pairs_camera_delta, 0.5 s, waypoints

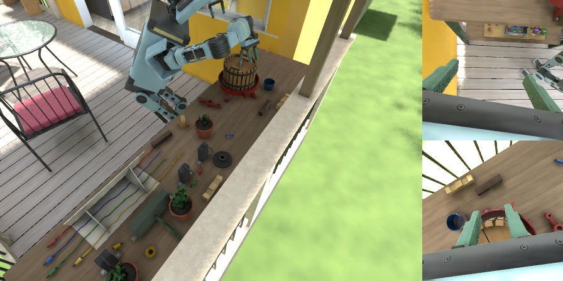R 260 -501 1473, 30 84 45, -79 48 -38, 41. L 58 -994 1886, 30 80 52, -71 55 -44, 110. Base. Camera 1168, 0 -63 -78

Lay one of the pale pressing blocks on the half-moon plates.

R: position x=+30 y=+111 z=+11 rotation rx=-0.2 ry=+3.9 rz=+5.1 | L: position x=+0 y=+0 z=+0 | base forward=+0 left=+0 turn_left=+0.0
